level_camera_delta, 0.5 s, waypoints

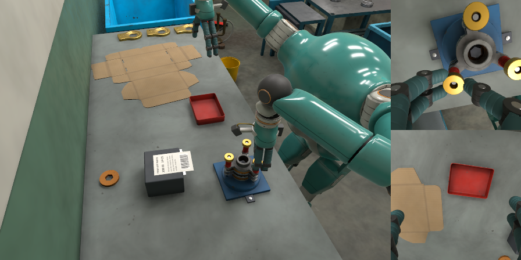R 21 444 888, 0 100 0, 39 0 -92, 126, tips 0 -75 146, 12 74 147, -12 74 147. L 164 591 486, -1 100 0, 4 0 100, 17, tips 0 16 145, 12 -17 146, -12 -17 146. Base. Camera 715, -1 70 72, 100 1 0

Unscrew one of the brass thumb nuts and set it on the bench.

R501500500 L499497498500369501485t500479490i500516494m500517494 B500500500
